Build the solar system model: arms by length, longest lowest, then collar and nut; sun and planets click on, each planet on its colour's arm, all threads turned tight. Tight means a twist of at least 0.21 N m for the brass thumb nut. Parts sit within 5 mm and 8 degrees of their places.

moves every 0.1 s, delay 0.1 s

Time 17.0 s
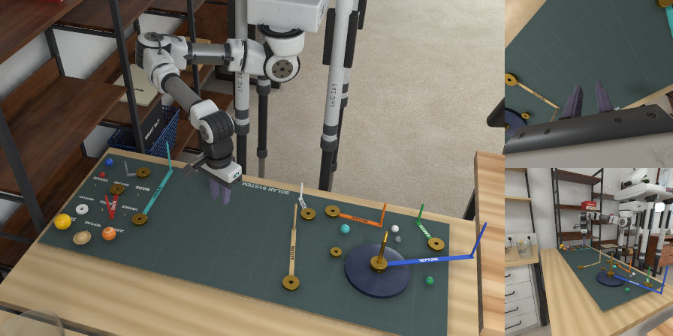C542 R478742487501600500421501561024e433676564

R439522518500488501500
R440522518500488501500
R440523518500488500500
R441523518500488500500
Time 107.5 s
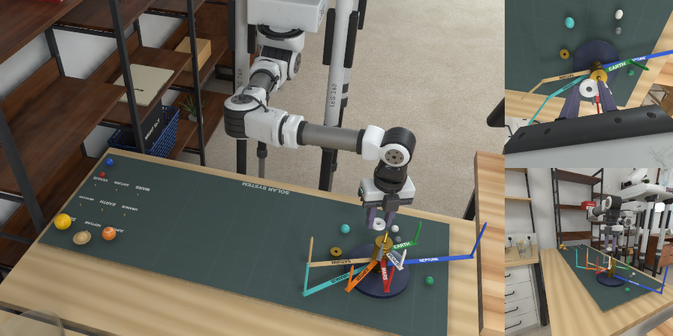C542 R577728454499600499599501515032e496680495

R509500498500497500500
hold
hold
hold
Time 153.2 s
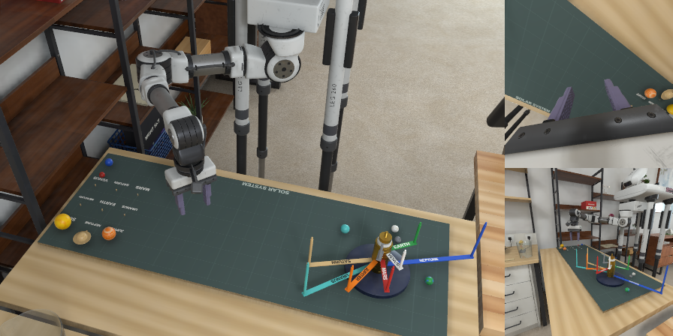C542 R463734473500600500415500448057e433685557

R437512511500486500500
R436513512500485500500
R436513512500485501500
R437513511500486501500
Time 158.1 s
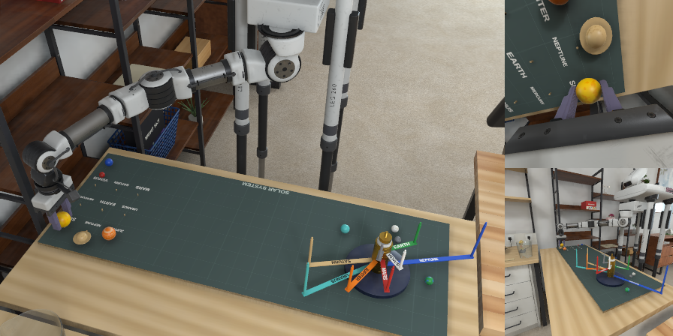C542 R373765488499600501470501405041e434699554

R536477493500491500500
R549478492500488500500e492494529
R557479491500486499500
R561481489500484499500
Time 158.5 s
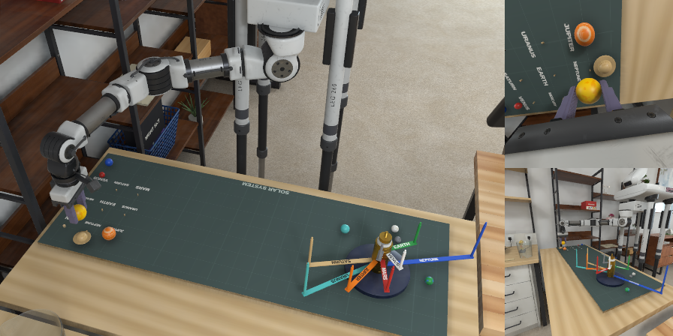C542 R389755485498600501483500402041e431695564

R562483489500484499500
R563484488500484499500
R563485488500484499500
R564485488501484499500
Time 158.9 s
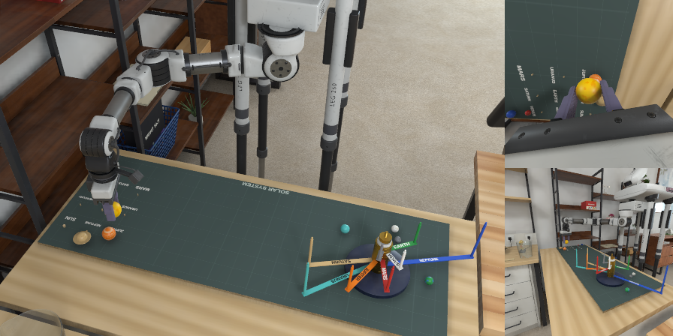C542 R414748481498600500506500400041e430693571

R564486488501484499500
R563487488500484499500
R563488488500484499500
R564488488500484500500e504498479
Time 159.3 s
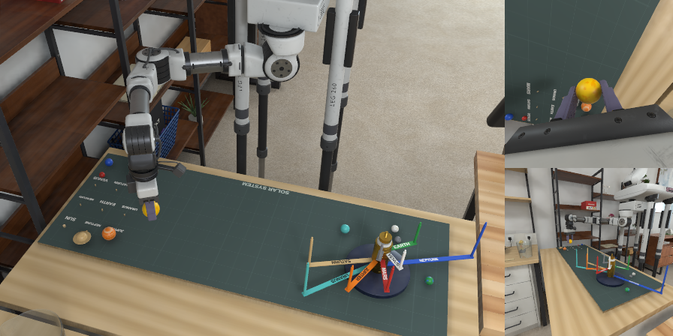C542 R441742476499600500528500404041e431689568

R563488489500485500500
R563489489500484499500
R563489489500484499500
R563490488500484500500
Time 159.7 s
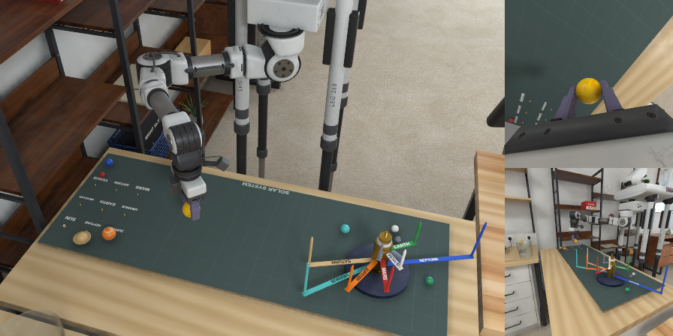C542 R467738472499600500550500413041e433688558

R563490488500484500500
R563490488500484500500
R563490489500485499500
R563491489500485499500
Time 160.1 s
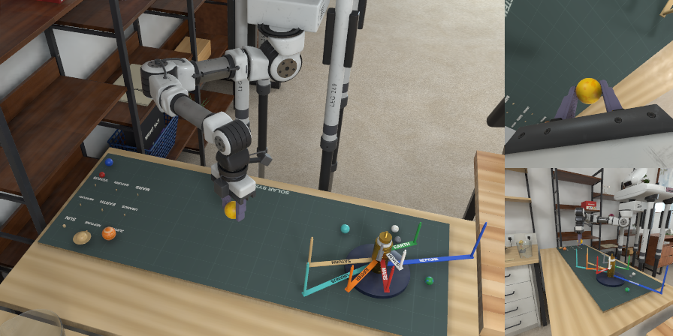C542 R497733467499600500570501429041e441683538

R563491489500484500500
R563491488500484500500
R563492488500484500500e535497459
R563492489500484499500e539498460
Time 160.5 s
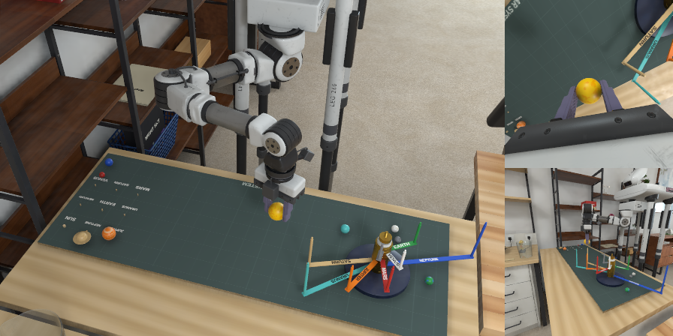C542 R520730463499600500583501444041e450681525

R562493489500484499500e541497463
R562493489500484500500e546495464
R563494489499484500500
R564494488499484500500
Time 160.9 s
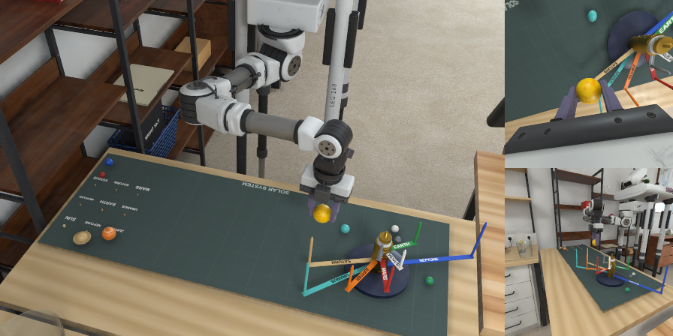C542 R547727459499600500594501465041e468680509

R562495488500485500500
R556496490500486500500
R548498492499488499500
R536500493499491499500
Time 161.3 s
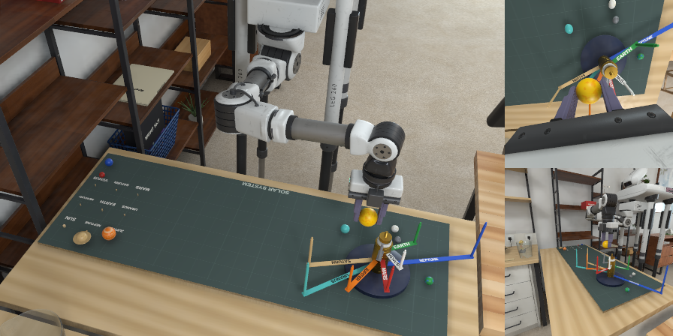C542 R571725455498600500599502486041e490678498

R526502495500494499500
R515503497500496500500
R508503499
hold
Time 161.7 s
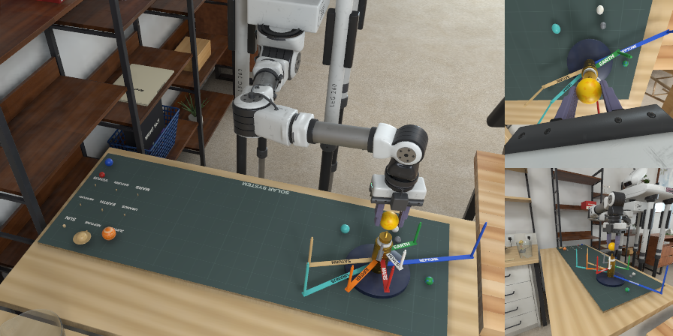C542 R581726453499600499600501494041e501678495

hold
hold
R499505500
R499510501
R499512500
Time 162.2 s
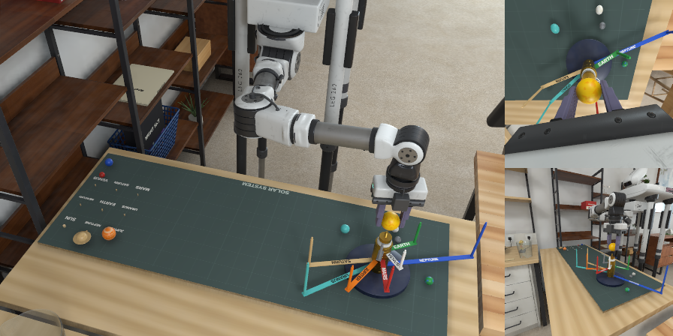C542 R581727453499600499600501494041e501679494

R500510500
R500509500
R500508500
R500507500
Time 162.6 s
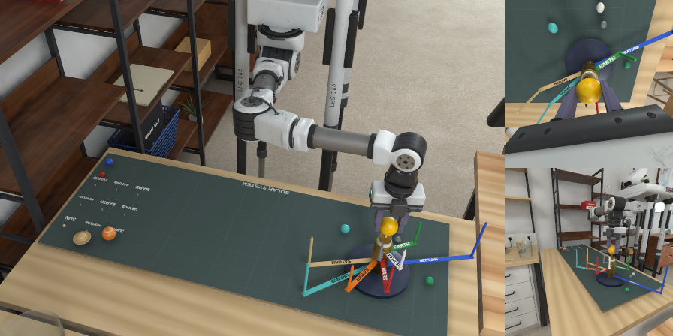C542 R581731453499600499600501494042e501681494

R500506500
R500507500
R500509500501499500500
R500511500
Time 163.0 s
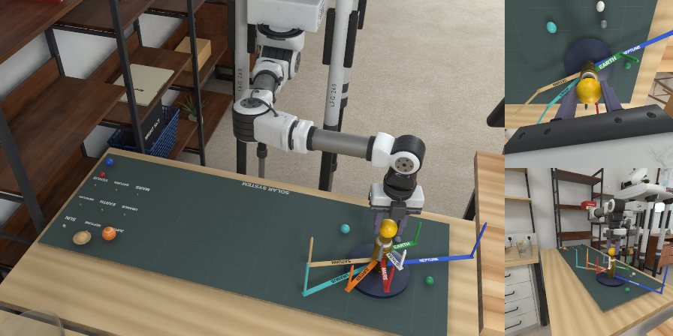C542 R581733453499600499600501494041e500682494

R500514500
R499514500
R499515500
hold
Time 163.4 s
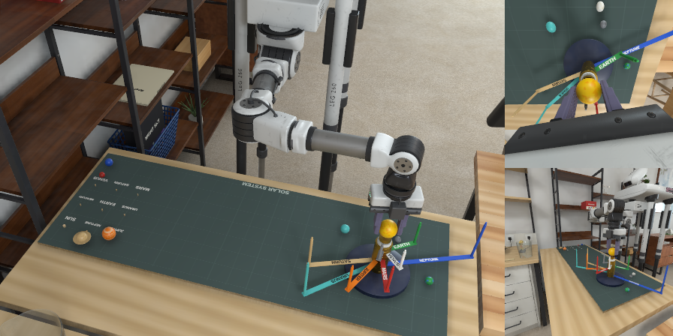C542 R581733453500600499600500495041e500682494

hold
R500511500
R500508500
R499504500
R499501500
R499500500
R500498500
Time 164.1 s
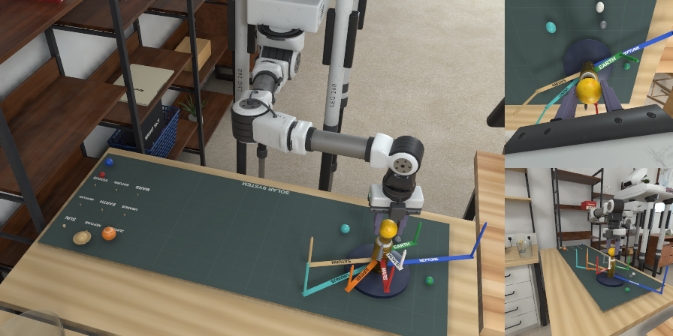C542 R581733453501600500600499495041e500682494

hold
hold
R499498500500500501513
hold
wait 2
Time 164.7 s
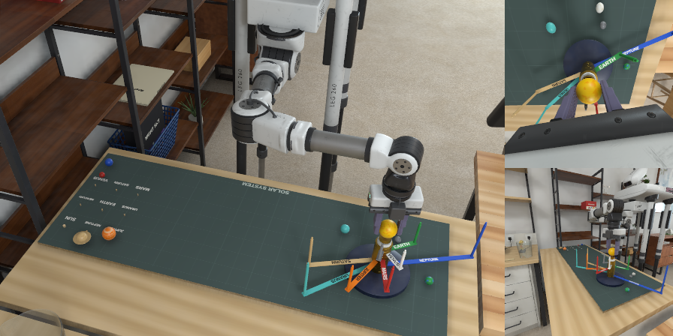C542 R581732453501600500600499495050e500682494

hold
hold
R500499500
R500496500
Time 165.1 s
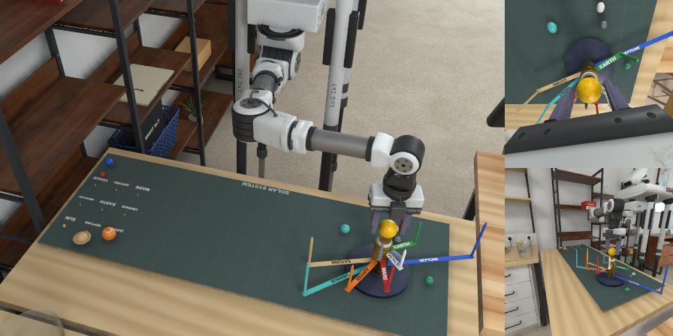C542 R581732453500600500600500495054e500681494

R500490500
R500483500
R495476501500502500505
R485472502500506500500
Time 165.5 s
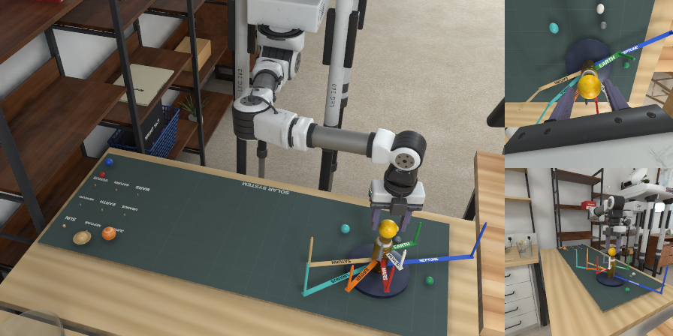C542 R581728453500600500600500495054e501679495

R469474504500511500500
R454481506500516500500
R443488507500519500500
R439494507500521500500
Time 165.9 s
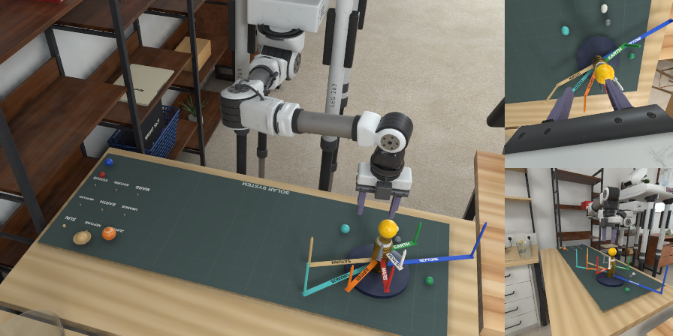C542 R570718454500600500598500480059e491674498

R439499508501522500500e452489528
R439503508501522501500e455487531
R439504508500521501500
R439505508500521500500
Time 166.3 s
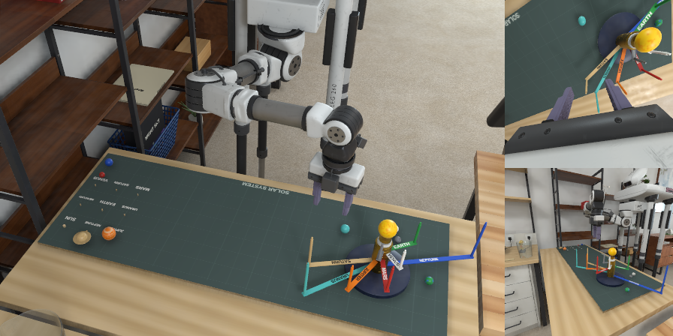C542 R544717457500600500587500451059e470670509

R439507508501521500500
R440508508501521500500
R440509507500521500500
R440510507500521500500
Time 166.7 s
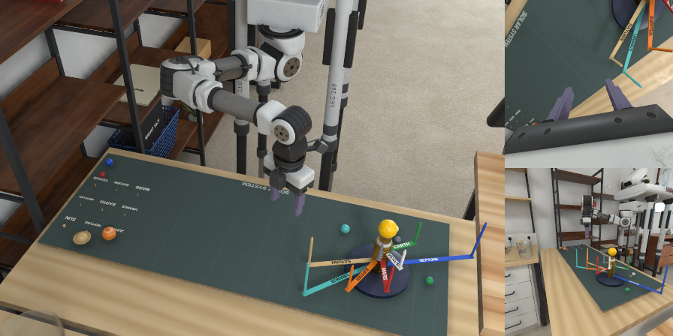C542 R518719460500600500568500427059e454671524

R440511507500521500500
R440511508500521501500
R439512508500521501500
R440512507500521500500
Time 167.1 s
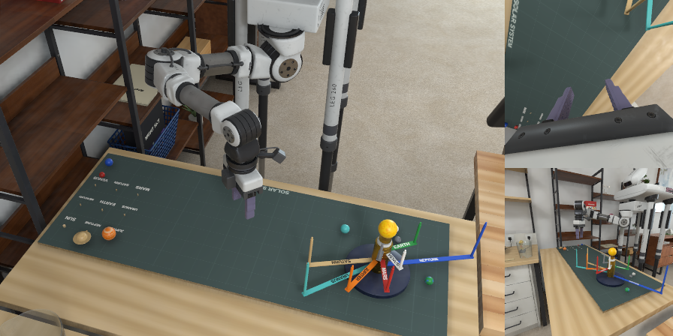C542 R493724463500600500543500410059e443673539

R440513507500521500500
R440514507501521500500
R440514508501521500500
R441515508500521500500
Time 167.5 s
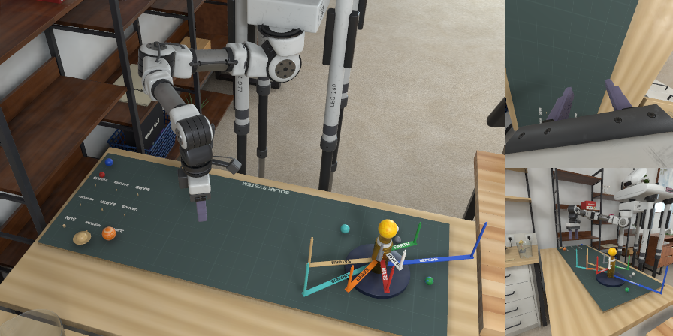C542 R468729466500600500513500401059e436676551

R441516507500521501500
R441517507500521501500
R441517507500520501500
R441517508500520500500
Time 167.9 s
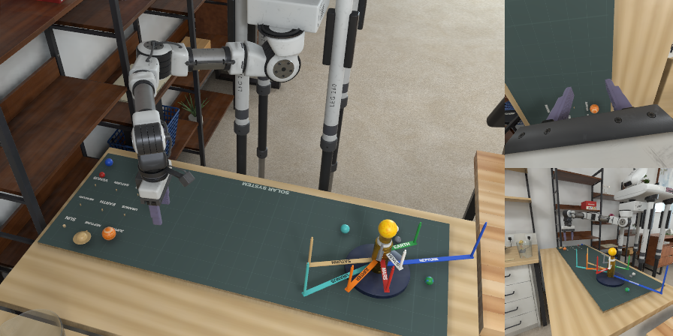C542 R440737469500600501479501402059e433680560

R442518507500520500500
R441520507500521501500
R442522507500521501500
R443523507499520501500
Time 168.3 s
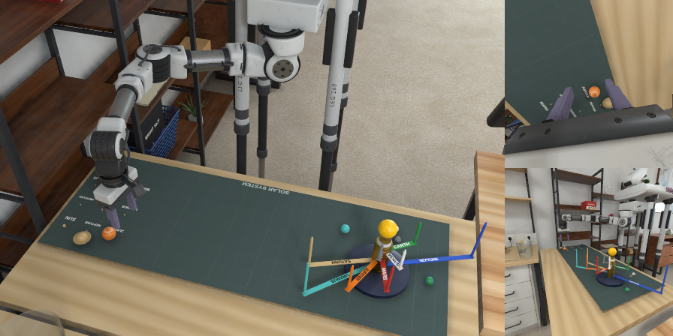C542 R418744471500600501454501411059e432684561

R447524506499518501500
R453523505500516501500
R463522504500513500500
R475519502500509500500
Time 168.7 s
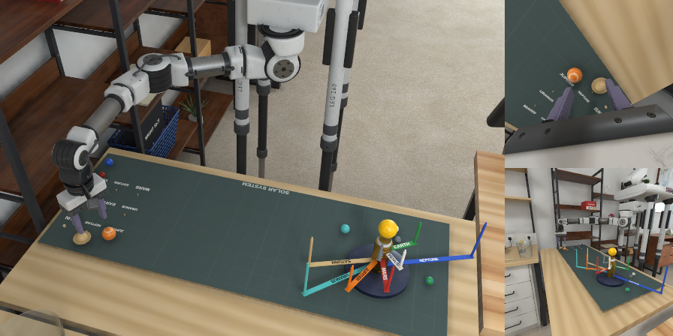C542 R396753474500600501432501427059e433690557

R486515501500505501500
R494510499
R498506500
hold
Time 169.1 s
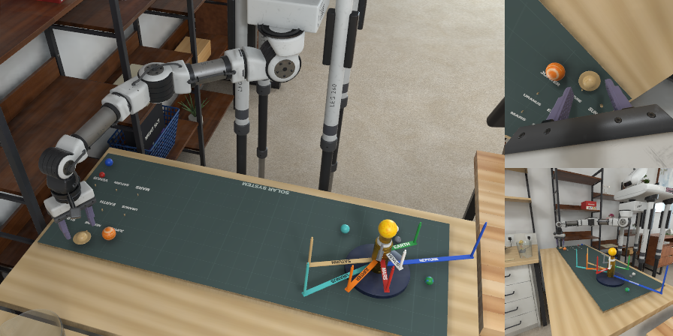C542 R388760475500600501426501433059e434693553

hold
hold
R499504500
R499509500
R499513500
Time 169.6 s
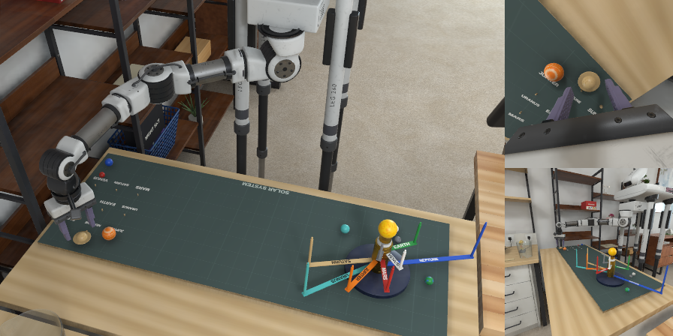C542 R388762475500600501426501433059e434695552

R500513500
R500512500
R500511500
R500508500
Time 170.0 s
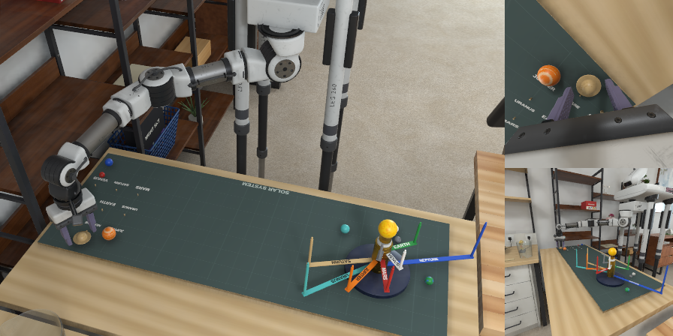C542 R388767475500600501426501433059e435697552

R500505500
hold
hold
R500500499500501500460
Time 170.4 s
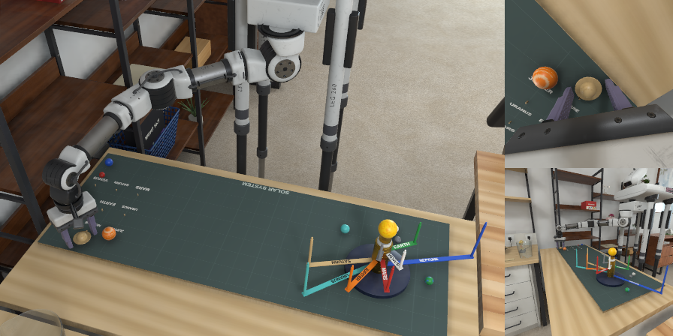C542 R388769475500600501426500433059e435698552

R500500499500501500460
R501500500500500500460
hold
R500500500500500500460
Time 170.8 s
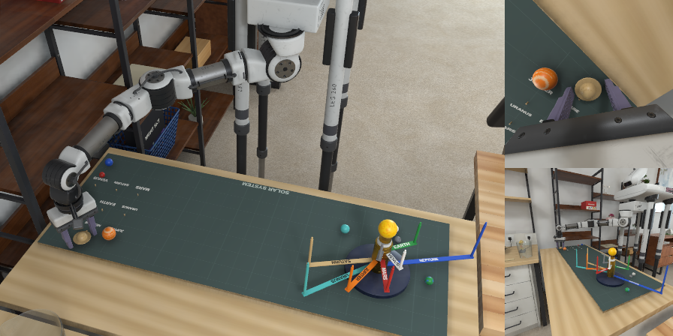C542 R388769475500600501426500433046e435698552

R499500500500500500490
R500500500500500500490
R500500500500500500490
hold
hold
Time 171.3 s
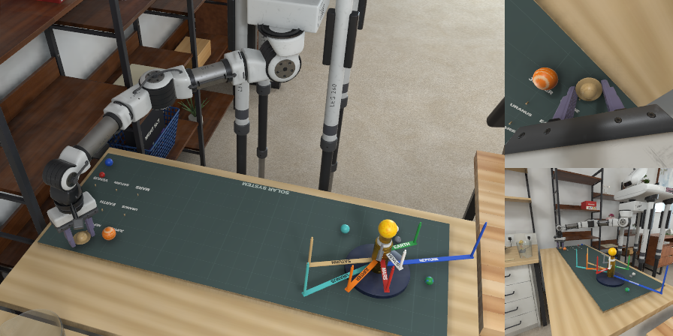C542 R388769475500600501426500433045e435698552

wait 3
R500497500
R500493500
R501486500
R502478500
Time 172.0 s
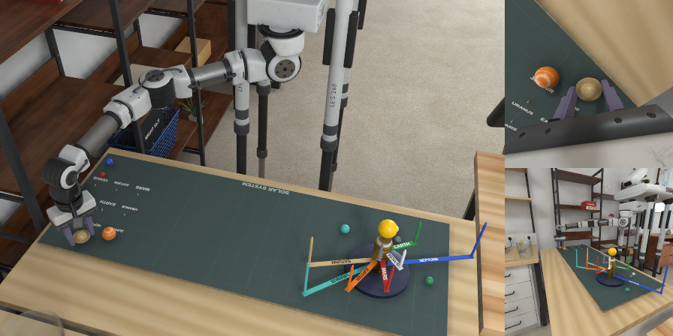C542 R388767475500600501426500433045e435697552

R508467498500498500500
R517460497500496500500
R531456494500492500500
R544457492500490500500
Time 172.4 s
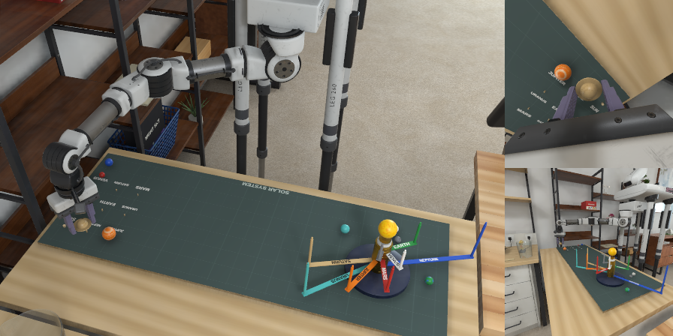C542 R393753474499600501428500430045e434690555

R553463490500488500500
R557470489500487499500e500485507
R560476488501486499500e501491499
R561480488501485499500e502492496
